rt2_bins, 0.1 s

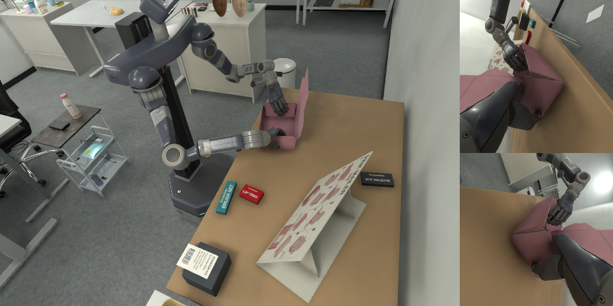R 581 -50 808, 46 28 -84, -37 92 10, 12, tips 15 46 122, 21 74 125, 4 72 124, -13 71 121, -28 86 110. L 507 188 813, 53 4 -85, -25 96 -11, 20, tips 15 -43 121, 22 -79 125, 4 -77 124, -13 -75 121, -28 -78 109. Base. Camera 906 -851 1694, -41 55 -72, 87 48 -13

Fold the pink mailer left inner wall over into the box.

0 128 127 128 128 128 128 255 128 128 128 128 128 128 128 128 128 128 128 128 128 128 128 128 129 128 128 128 128 248 128 128 128 127 129 128 128 129 128 128 128 128 128 128 128 128 128 128
